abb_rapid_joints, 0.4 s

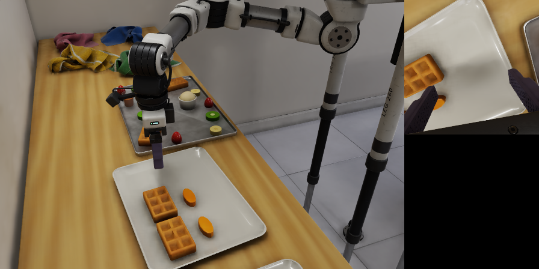R joints 18 101 -94 82 -79 87 65, 781 229 89, 1 0 -100, -2 -100 0, 97. Torso joints 629. Base. Camera 799 929 583, -15 -82 -55, -98 19 -2
MoveAbsJ [18.2,100.7,-94.4,82.2,-79.1,87.1,64.7], vmax, fine, tool0;
g_MoveTo 97.2;
Set_torso [628.9];
Set_base [0.0,0.0,0.0];

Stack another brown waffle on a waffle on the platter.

MoveAbsJ [31.9,99.9,-94.6,89.0,-80.1,85.8,64.5], vmax, fine, tool0;
Set_base [-0.1,0.0,0.0];
